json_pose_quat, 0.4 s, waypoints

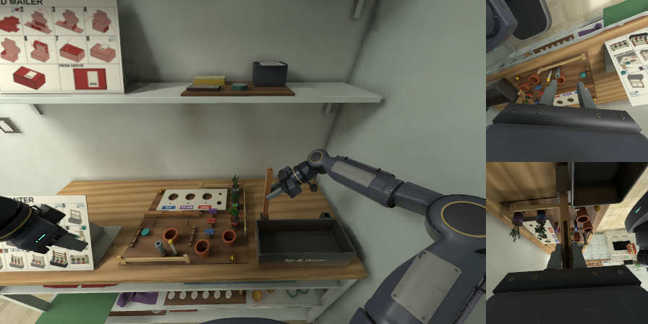R 503 -109 241, 1 71 -70, -100 0 -1, 19. L 274 417 322, 23 -11 -97, 42 91 0, 40. Base. Camera 59 0 718, 81 -1 -59, -1 -100 0
{"right": {"position": [0.503, -0.109, 0.241], "rotation": [0.276, -0.653, 0.652, 0.269], "gripper": 0.019}, "left": {"position": [0.274, 0.417, 0.322], "rotation": [0.126, 0.211, 0.969, -0.029], "gripper": 0.040}, "base": [0.000, 0.000, 0.000]}

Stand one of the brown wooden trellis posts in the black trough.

{"right": {"position": [0.501, -0.109, 0.197], "rotation": [0.269, -0.652, 0.655, 0.270], "gripper": 0.000}, "left": {"position": [0.274, 0.418, 0.321], "rotation": [0.124, 0.208, 0.970, -0.028]}, "base": [0.000, -0.001, 0.000]}
